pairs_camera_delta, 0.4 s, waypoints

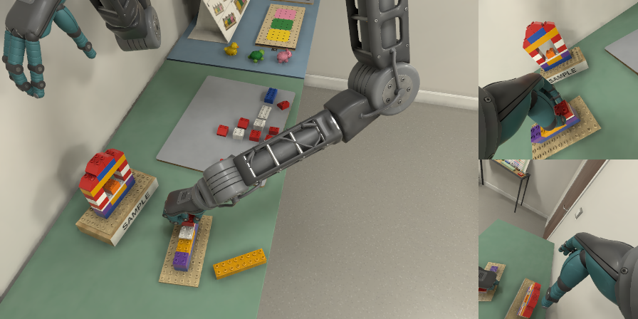R -288 -147 550, 0 64 77, -47 68 -56, 96, tips 15 -12 123, 21 106 124, 4 106 125, -13 107 122. L -128 144 826, 0 64 77, 99 11 -9, 25, tips 13 -26 124, 22 -66 125, 4 -66 125, -10 -43 55. Base. Camera 800, 0 -64 -77

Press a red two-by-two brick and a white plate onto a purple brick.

R: position x=+0 y=+0 z=+0 | L: position x=+4 y=+9 z=+9 rotation rx=+0.0 ry=+0.1 rz=+0.0 grip=-15 thumb thumb_x=+4 thumb_y=-39 thumb_z=-18 index index_x=-2 index_y=+20 index_z=-7 middle middle_x=+1 middle_y=+20 middle_z=-9 ring ring_x=+0 ring_y=+0 ring_z=+0 | base forward=+0 left=+0 turn_left=+0.0
